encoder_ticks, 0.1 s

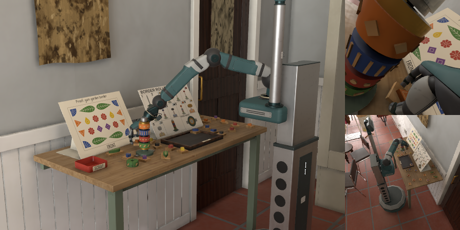R joints -51 64 71 7 0, 499 565 38, 1 1 -100, 63 77 1, 24, tips 15 20 124, 15 74 125, 7 44 69. Torso joints 736. Base. Camera -1110 1966 674, 68 -70 -23, -72 -70 0
1469,2781,2856,2124,2051,24,15,20,124,15,74,125,7,44,69,736,0,0,2048

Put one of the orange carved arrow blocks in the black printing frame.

1474,2681,3020,2040,2045,9,16,26,124,15,68,124,7,44,67,736,0,0,2048
